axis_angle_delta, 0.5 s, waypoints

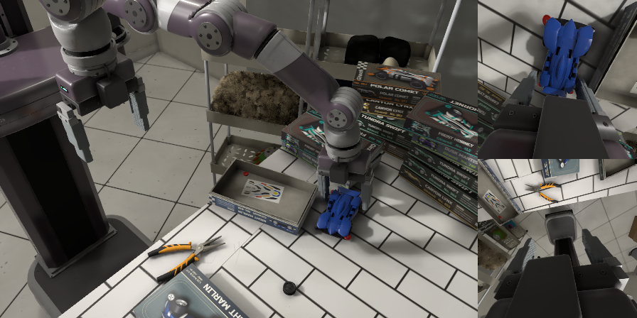R 414 -9 283, 0 0 -100, 0 -100 0, 94. L 654 353 26, 18 5 -98, -95 -26 -19, 79. Camera 893 -230 670, -51 54 -67, 73 68 -1

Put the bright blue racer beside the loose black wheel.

right position: 0.0 0.0 0.0; rotation: 0.55 -0.83 0.07 0.1
left position: 0.1 0.0 -0.4; rotation: -0.43 0.16 -0.89 0.6
